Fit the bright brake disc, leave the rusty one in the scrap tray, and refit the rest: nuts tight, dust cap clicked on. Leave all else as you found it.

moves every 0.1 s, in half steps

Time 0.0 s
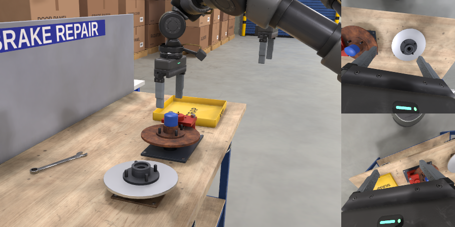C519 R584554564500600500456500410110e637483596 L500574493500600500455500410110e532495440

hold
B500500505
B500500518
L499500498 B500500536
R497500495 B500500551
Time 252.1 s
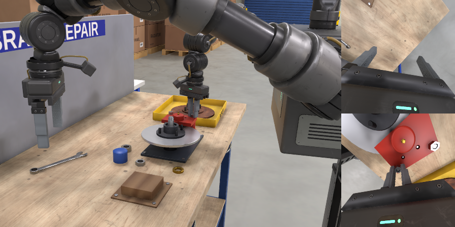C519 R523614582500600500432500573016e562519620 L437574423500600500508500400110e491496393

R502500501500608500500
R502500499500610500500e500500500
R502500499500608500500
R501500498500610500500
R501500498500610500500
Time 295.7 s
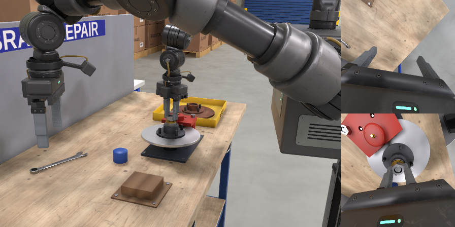C519 R501607553500600500569500427029e534515599 L437574422500600500508500400110e491496393

R501498502500618500500
R502498501500618500500e501504502
R502498501500608500511
R502498501500570500500
hold
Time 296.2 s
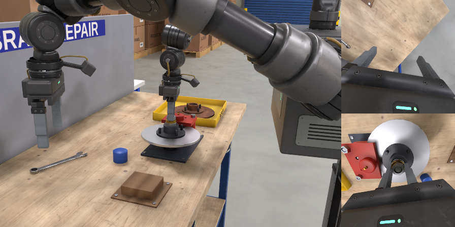C519 R501607553500600500484500401040e534516599 L437574423500600500508500400110e491496393

R502498501500504500500
hold
hold
R500500500500500500500
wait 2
R501500498500456500500
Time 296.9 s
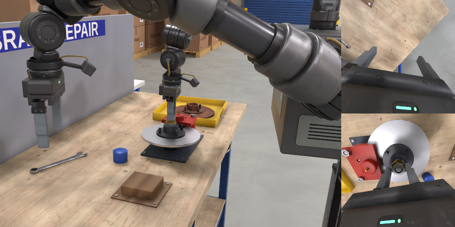C519 R501607553500600500485500401040e534516599 L437574423500600500508500400110e491496393

R501500498500412500500
R500500500500390500500e500486494
R500500500500388500500
R500498500500386500500
R500498500500388500500
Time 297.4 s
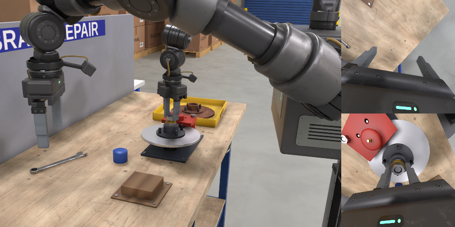C519 R501607553500600500573500432040e534514598 L437574422500600500508500400110e491496393

R500500500500388500500e499488496
R500500500500388500500
R500500500500388500500
R502500501502388501500
R500500500500388500500e500488494
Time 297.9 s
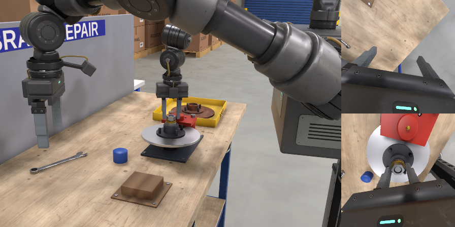C519 R501607553500600500597500524040e534512598 L437574423500600500508500400110e491496393

R500500500500386500500
R500498500499388502500
R502500501499388502500e501490496
R500500500500388500500
R500500500500386500500
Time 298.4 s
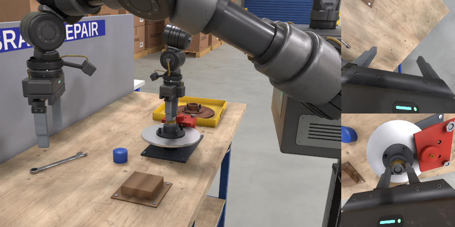C519 R501607553500600500533500594040e534509596 L437574423500600500508500400110e491496393

R500498500500388500500
R500498500500388500500e500486492
R500500500500388500500
R500500500500388500500
R501500498500386500500e500510506
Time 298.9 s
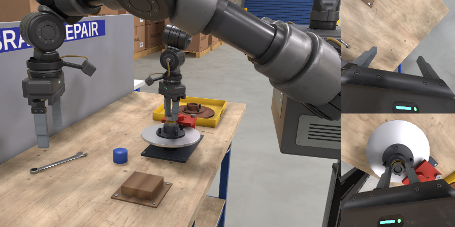C519 R501607553500600500438500579040e534507595 L437574422500600500508500400110e491496393

R500500500500388500500
R502500501500388500500
R500500500500388500500
R500500500500388500500e500490494
R500500500500392500500
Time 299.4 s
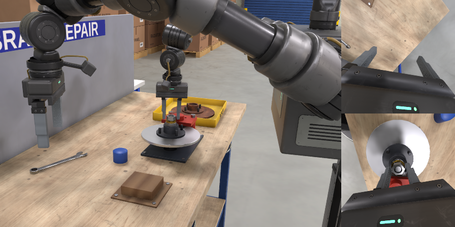C519 R501607553500600500400500491040e534507595 L437574423500600500508500400110e491496393

R500500500500418500500e499502502
R500500500500450500500e500514508
R500502500500476500500
hold
hold
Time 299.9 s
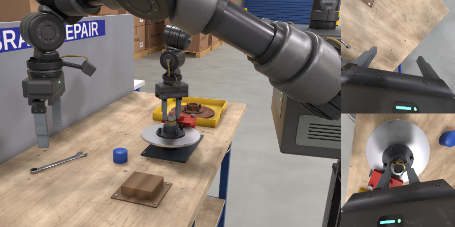C519 R501608553500600500409500459040e534508596 L437574423500600500508500400110e491496393

R501498498500500500460
hold
hold
hold
hold
hold
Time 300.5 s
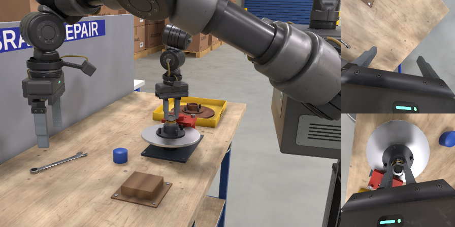C519 R501607553500600500409500459029e534508596 L437574423500600500508500400110e491496393

R499500502500546500500
R499500502500592500500
R499500502500612500500
R501500502500614500500
R502500501500616500500e501508504
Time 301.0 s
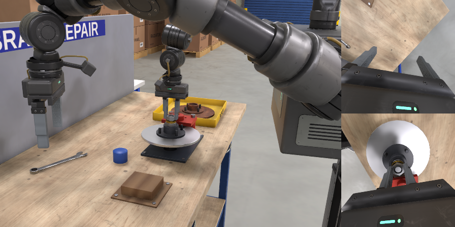C519 R501607553500600500408500539029e534511597 L437574422500600500508500400110e491496393

R502500501500616500500
R502500501500614500500
R502500501500616500500e501508504
R502500501500614500500
R502500501500616500500
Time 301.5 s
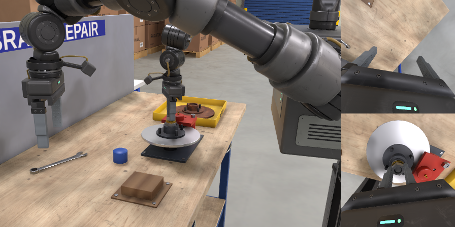C519 R501607553500600500485500599029e534513598 L437574422500600500508500400110e491496393

R502500501500614500500e501508504
R502500501500614500500
R502500501500614500500
R502500501500616500500e501506504
R502500501500616500500
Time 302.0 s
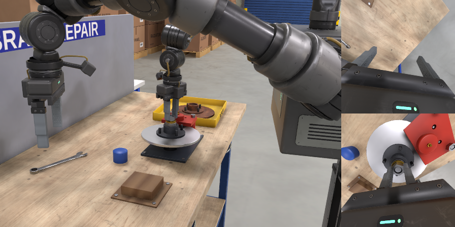C519 R501607553500600500576500565029e534516599 L437574423500600500508500400110e491496393

R502500501500614500500e500500500
R502500501500616500500e501488496
R502500501500614500500
R500500500500614500500e500500500
R500498500500616500500
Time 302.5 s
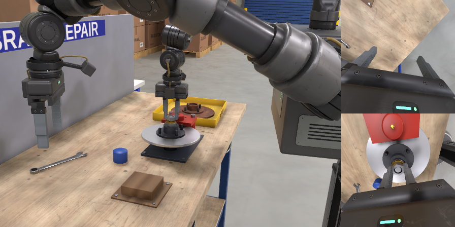C519 R501608553500600500598500479029e534515599 L437574422500600500508500400110e491496393

R500498500500614500500
R500498500500616500500e499506502
R500498500500616500500e501486496
R500498500500616500500e500484494
R500498500500616500500
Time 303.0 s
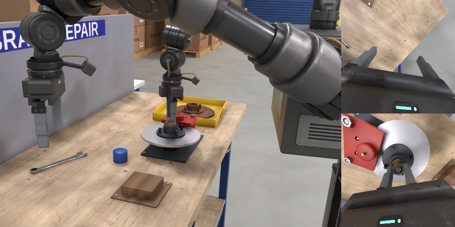C519 R501608553500600500523500403029e534515599 L437574422500600500508500400110e491496393

R500498500500608500511
R500498500500568500500
R500498500500526500500
hold
R500500500500500500500
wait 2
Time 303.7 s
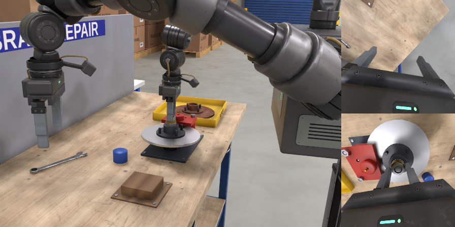C519 R501607553500600500482500402040e534516599 L437574423500600500508500400110e491496393

hold
R502500501500456500500e501490496
R500500500500412500500
R501498498500390500500
R501500498500390500500e499490496
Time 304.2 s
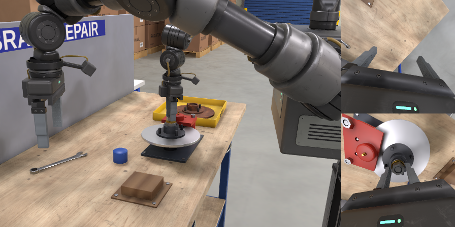C519 R501607553500600500540500408040e534515599 L437574423500600500508500400110e491496393

R502500501500388500500
R502500501500388500500
R500500500500388500500e500486494
R500500500500390500500
R500498500500390500500
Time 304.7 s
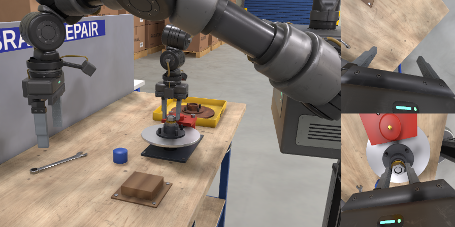C519 R501608553500600500598500483040e534512597 L437574423500600500508500400110e491496393

R500498500500390500500
R500500500500388500500
R500500500500388500500e500488494
R500500500500388500500
R500500500499390502500
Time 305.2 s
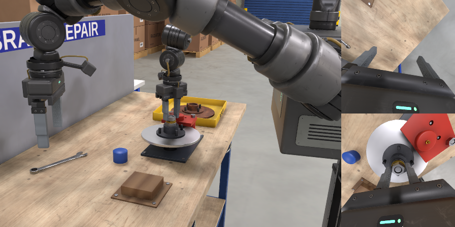C519 R501607553501600500569500573040e534510596 L437574423500600500508500400110e492496393

R500500500499390502500e501488496
R500500500500388500500
R500498500500388500500
R502500501500390500500
R500500500500390500500
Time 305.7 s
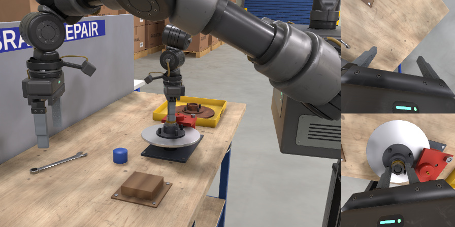C519 R501607553500600500477500597040e534507595 L437574423500600500508500400110e491496393

R500500500500388500500e499506502
R500498500500388500500
R502500501500388500500
R500500500500388500500
R501500498500390500500
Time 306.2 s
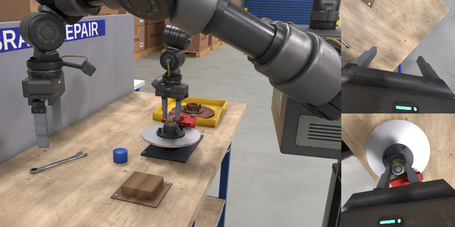C519 R501607553500600500406500534040e534508595 L437574423500600500508500400110e491496393

R501500498500388500500e501504504
R500500500500394500500
R499500502500420500500
R500500500500450500500
R501502498500476500500
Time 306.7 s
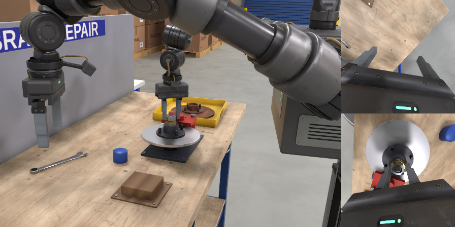C519 R501608553500600500406500465040e534508595 L437574423500600500508500400110e491496393

hold
R502500501
R501498502500500500460
hold
R500500500
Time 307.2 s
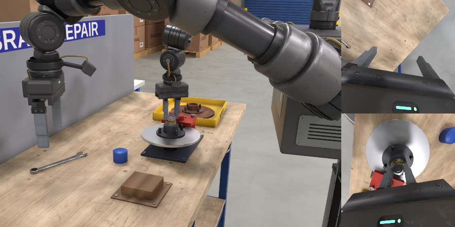C519 R501608553500600500407500464029e534508595 L437574423500600500508500400110e491496393

hold
hold
hold
R501502498500546500500
R501502498500590500500
R500502500500614500500
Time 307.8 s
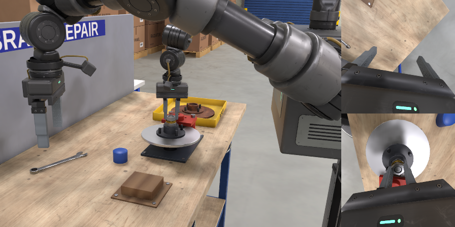C519 R501608553500600500400500503029e534509596 L437574423500600500508500400110e491496393

R500502500500616500500e500510506
R500500500500616500500
R500500500500616500500
R500500500500616500500e501508504
R500500500500616500500
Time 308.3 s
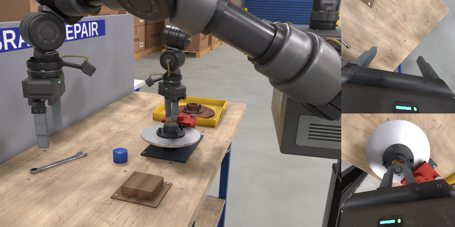C519 R501608553500600500451500587029e534512597 L437574423500600500508500400110e491496393

R500500500500616500500
R500500500500614500500e501506504
R500500500500614500500
R500500500500616500500
R500500500500616500500
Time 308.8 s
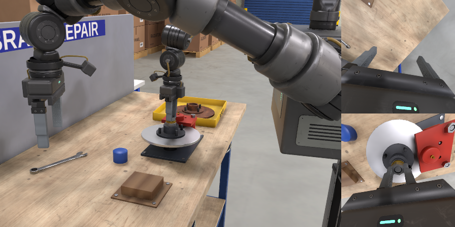C519 R501608553500600500549500587029e534514598 L437574423500600500508500400110e491496393

R500500500500616500500e499506502
R499500502500616500500
R499500502500614500500
R499500502500614500500e501504502
R499500502500616500500e500486494
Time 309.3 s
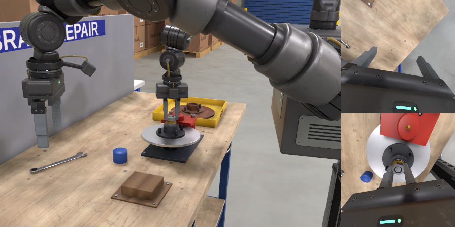C519 R501608553500600500600500504029e534516599 L437574422500600500508500400110e491496393

R501500502500616500500
R501500502500616500500e502496501
R501500502500616500500
R502500501500608500500
R502500501500572500500
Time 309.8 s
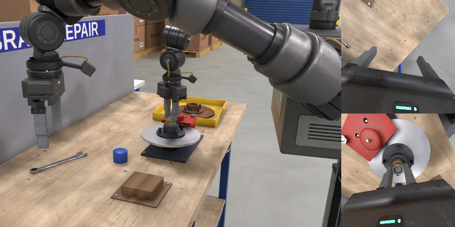C519 R501608553500600500562500421030e534516599 L437574423500600500508500400110e491496393

hold
hold
hold
R500500500500510500510
hold
hold
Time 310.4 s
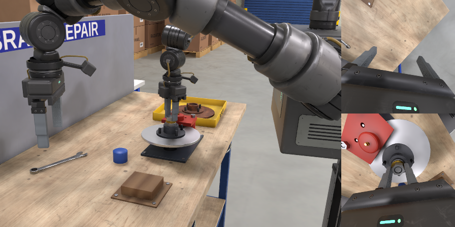C519 R501608553500600500557500418040e534516599 L437574423500600500508500400110e491496393

hold
R500498500
hold
R500486500
R500466500e508468494
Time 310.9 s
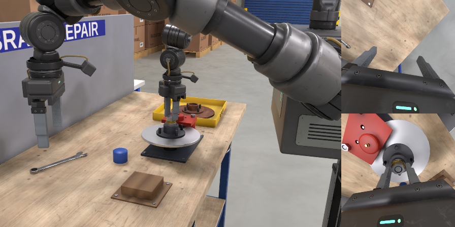C519 R501606553500600500555500416040e534516599 L437574423500600500508500400110e491496393

R482456489500500500532e498456479
R452464472
R427488458
R412514450
R411532449
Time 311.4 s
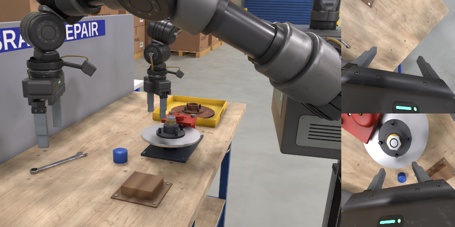C519 R486602544500600500555500416072e527511588 L437574422500600500508500400110e492496393

R412540452
R416546453
R418552453e448538414
R421558456
R424564459
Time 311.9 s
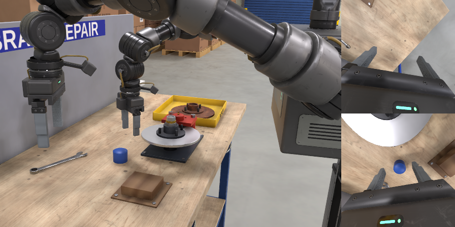C519 R466614533501600500555500416072e513521567 L437574423500600500508500400110e491496393

R442564469
R464556481
R484538491
hold
R500504500
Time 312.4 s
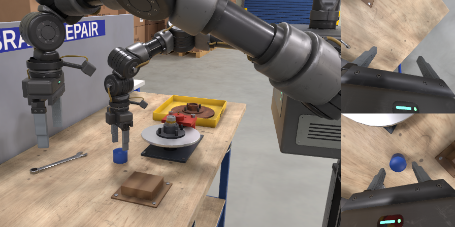C519 R458625528500600500555500416072e508531555 L437574423500600500508500400110e491496393

hold
hold
hold
hold
R500514500
R499532502
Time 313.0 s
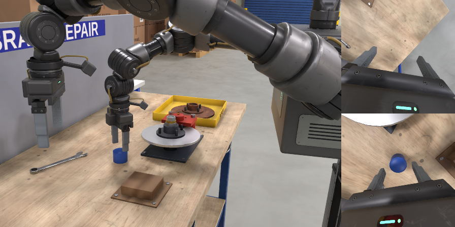C519 R458627528500600500555500416072e508531556 L437574423500600500508500400110e491496393

R500546500
R499548502
R500540500
R500528500
R500514500
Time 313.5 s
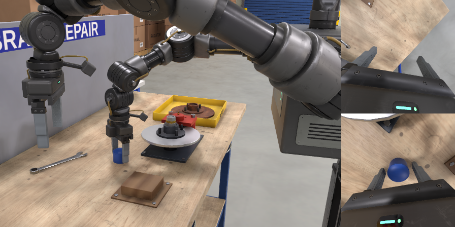C519 R458637528500600500555500416072e507539554 L437574423500600500508500400110e491496393

hold
hold
R500500500500500500460
R500500500500500500460
R502500501500500500460
R502500501500500500460
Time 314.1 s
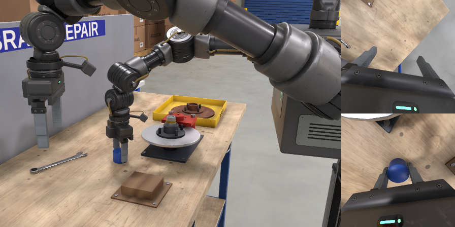C519 R458637528500600500555500416050e507540554 L437574422500600500508500400110e491496393

R500500500500500500490
R500500500500500500490
R500500500500500500490
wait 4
R504476501
R509450505e506456516
R527426516
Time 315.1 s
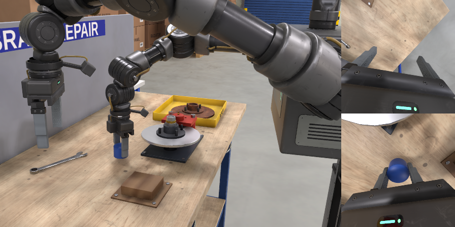C519 R459631529500600500555500416049e508536556 L437575423500600500508500400110e491496393

R551416527
R567414536
R573420542
R578426545
R583430545e555442578
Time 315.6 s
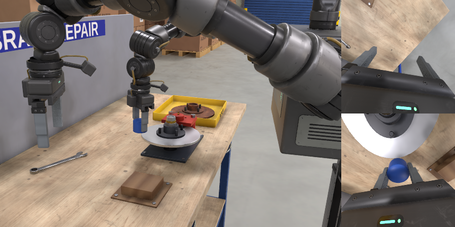C519 R476611539499600500555500416049e517519576 L437574423500600500508500400110e491496393

R587434546e559444575
R590440549e564452573
R591452551
R589468551
R565496535
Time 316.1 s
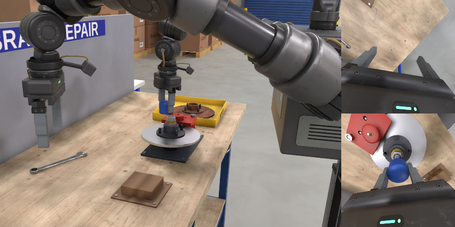C519 R498598551499600500555500416049e533509595 L437574423500600500508500400110e492496393

R536520519
R513522506
hold
hold
hold
